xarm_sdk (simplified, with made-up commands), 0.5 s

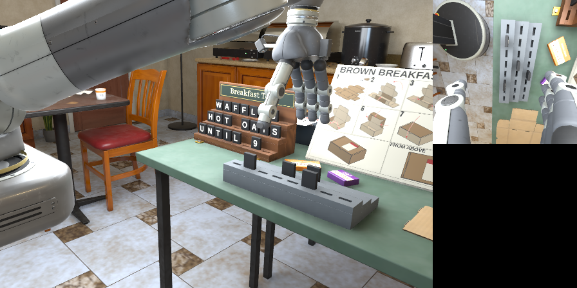R 564 -223 187, -8 0 -100, 100 -6 -8, 152, tips 0 -93 176, 30 90 178, 0 90 178, -30 90 178. Base. Camera -73 -571 340, 72 63 -29, 66 -75 1
arm.set_servo_cartesian([563.6, -222.8, 187.5, -175.4, 0.2, 86.8])
arm.set_gripper_position(850)
arm.move_thumb(0.0, -92.8, 175.9)
arm.move_index(30.3, 90.4, 178.1)
arm.move_middle(0.0, 90.2, 177.9)
arm.move_ring(-30.3, 90.5, 178.1)
base.move(0.0, 0.0, 0.0)

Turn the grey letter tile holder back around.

arm.set_servo_cartesian([530.9, -222.3, 225.2, -174.9, 0.1, 86.8])
arm.move_thumb(0.0, -92.9, 175.4)
arm.move_index(30.3, 90.0, 177.8)
arm.move_ring(-30.3, 90.8, 177.7)
